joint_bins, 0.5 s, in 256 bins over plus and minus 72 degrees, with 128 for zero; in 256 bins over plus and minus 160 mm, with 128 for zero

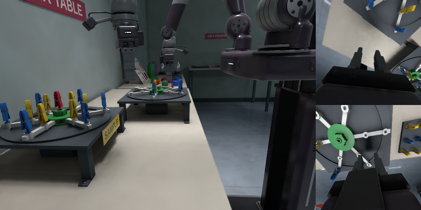R joints 11 13 38 106 3 23 -14, 374 -244 161, 0 2 -100, 0 -100 -2, 34. L joints 6 5 62 58 0 56 -164, 473 233 234, -1 0 -100, 37 -93 0, 36. Torso joints 729. Base. Camera 347 750 291, 9 -96 -27, -100 -8 -3

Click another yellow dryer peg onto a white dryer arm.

165 137 132 123 126 119 94 91 128 128 128 128 128 128 128 99 128 128 128 128
